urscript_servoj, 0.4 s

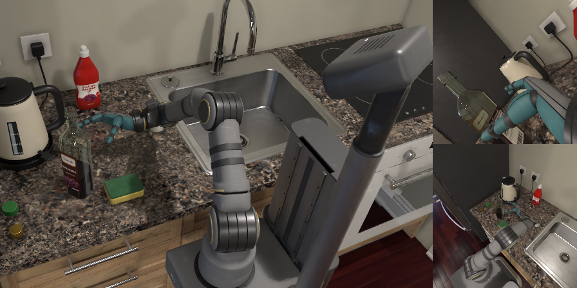R joints 108 44 18 93 80 82 -45, 245 -423 157, 83 56 0, 56 -83 0, 81, tips 13 -10 103, 18 89 104, 3 90 105. Torso joints 564. Camera 478 542 1056, -39 -62 -68, -89 45 10
servoj([1.8795, 0.7680, 0.3119, 1.6302, 1.3944, 1.4396, -0.7885])
rq_move(0)
set_thumb([0.013, -0.010, 0.103])
set_index([0.018, 0.089, 0.104])
set_middle([0.003, 0.090, 0.105])
set_torso([0.564])

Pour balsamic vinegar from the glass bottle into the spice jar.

servoj([1.8419, 0.7644, 0.3388, 1.7402, 1.4433, 1.3717, -0.8953])
rq_move(12)
set_thumb([0.013, -0.002, 0.106])
set_index([0.018, 0.083, 0.106])
set_middle([0.003, 0.085, 0.105])
